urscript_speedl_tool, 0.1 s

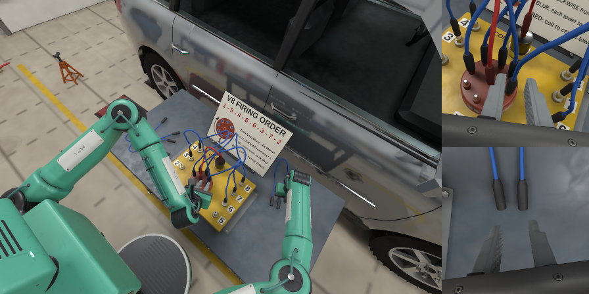R 341 922 282, -2 100 -8, 98 1 -22, 30. L -26 800 308, 25 60 76, 95 -1 -31, 22. Base. Camera 1023, 5 85 53, 100 -6 0

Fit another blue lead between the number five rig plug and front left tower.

speedl(in_tool([0.067, 0.046, 0.108, 0.02, -0.55, 0.39]), a=5) # right
rq_move(185) # right
speedl(in_tool([0.000, 0.000, 0.000, 0.00, 0.00, 0.00]), a=5) # left
rq_move(203) # left
set_base([0.000, 0.000, 0.00])
